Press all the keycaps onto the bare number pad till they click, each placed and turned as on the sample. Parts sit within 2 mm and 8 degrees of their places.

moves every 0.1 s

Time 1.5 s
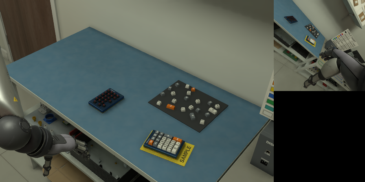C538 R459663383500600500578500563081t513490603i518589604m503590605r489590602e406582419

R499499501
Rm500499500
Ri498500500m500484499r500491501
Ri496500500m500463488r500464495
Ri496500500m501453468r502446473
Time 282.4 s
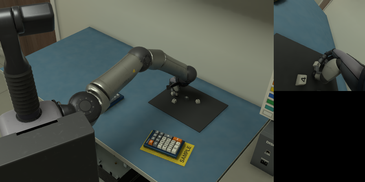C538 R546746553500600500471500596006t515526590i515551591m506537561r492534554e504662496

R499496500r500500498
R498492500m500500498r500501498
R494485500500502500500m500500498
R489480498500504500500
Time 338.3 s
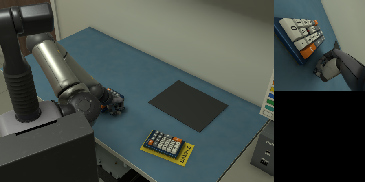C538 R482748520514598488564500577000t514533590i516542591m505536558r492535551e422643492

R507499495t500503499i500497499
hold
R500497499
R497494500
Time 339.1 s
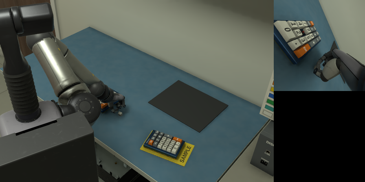C538 R483743519515598488563500578000t514533590i516542591m505536558r492535551e423640491

R505494502500485499500
R507496503500481500500t501502499i501498499
R507497503500478500500t501498500i500502500m500500501r500499501
R507497503500476499500t500493501i499510501m500500502r500499503e519497510
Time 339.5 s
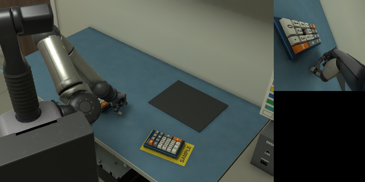C538 R485742521517598491546500589000t515532590i516543591m505536558r492534551e428637492

R506497502500475499500t499489501i498514500m500500504r500499504e517500510
R506497502499475498500t499490501i498512500
R505497501499476498500r500500502
R505498501499476498500t500498499
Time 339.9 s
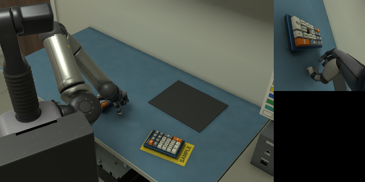C538 R487742522521598495521500598012t514522591i514557591m505536562r492534555e433638495

R504498500500476497500
R503498500500475496500m500500501
R502498499500475496500
R502498499500475495500
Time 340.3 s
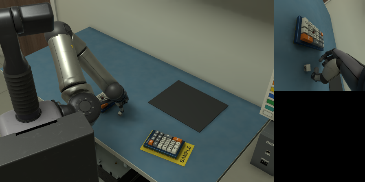C538 R488741522526597501495500600012t514522590i514557591m505536563r492534555e436639498

R501498498501476495500
R500498498502476494500
R499499497502476494500
R498499496502476493500
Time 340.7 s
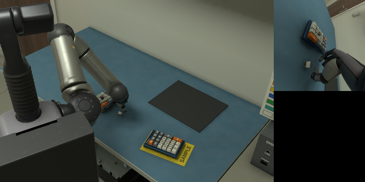C538 R489741522530595510469500595012t514522590i514557591m505536563r492534555e438642500

R497499495503475493500
R497500495504475492500
R496500494504475493500
R496500494505476493500
